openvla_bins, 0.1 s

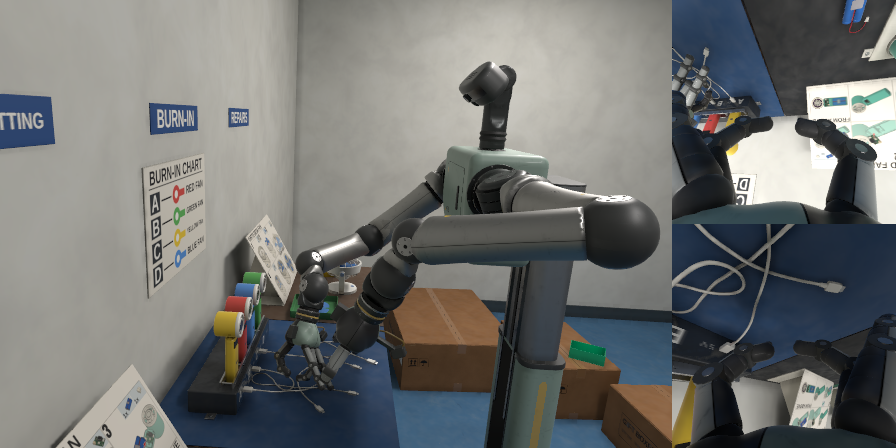R -110 391 1182, -22 96 -17, 83 10 -54, 19, tips 0 -20 129, 23 99 132, 0 18 131, -23 103 129. L -14 278 879, -48 81 33, -30 21 -93, 23, tips 0 21 129, 23 -102 129, 0 -19 131, -23 -101 131. Base. Camera 724, 5 -97 -23

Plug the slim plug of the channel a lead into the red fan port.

134 128 127 127 101 121 40 128 128 128 128 128 128 128 128 128 128 128 128 128 128 128 128 128 128 46 128 128 128 128 128 128 128 128 128 128 128 128 128 128 128
